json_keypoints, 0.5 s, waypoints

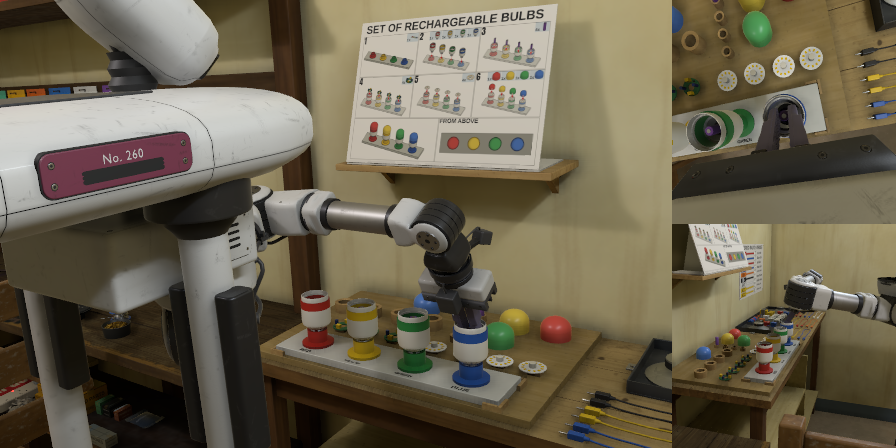R 659 -168 931, 46 0 -89, 0 -100 -1, 13. Base. Camera -325 -634 1378, 78 58 -23, 58 -81 -6
{"arm": {"points": [603.6, -168.6, 1037.0, 659.3, -151.8, 930.7, 659.2, -184.8, 930.5]}, "base": [0.0, 0.0, 0.000]}

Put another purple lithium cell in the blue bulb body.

{"arm": {"points": [603.5, -167.9, 1035.1, 659.4, -143.7, 929.0, 659.2, -191.6, 928.8]}, "base": [0.0, 0.1, 0.000]}
